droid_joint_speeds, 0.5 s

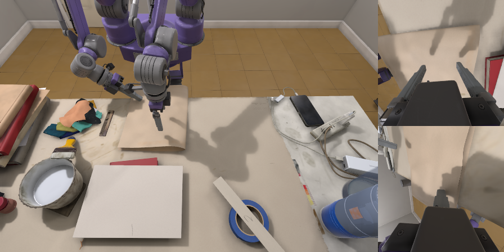R joints 7 29 159 46 87 -9, 321 -53 17, 4 71 -70, -3 -70 -71, 0. L joints -12 29 116 0 88 99, 472 61 77, -11 0 -99, 99 -5 -11, 80. Torso joints 272. Camera 889 144 629, -56 3 -83, 3 100 1

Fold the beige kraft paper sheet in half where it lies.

[0.00, 0.00, 0.00, 0.00, 0.00, 0.00, 1.00, 0.15, -0.50, 0.41, -0.02, -0.19, -0.15, 0.00, 0.000]
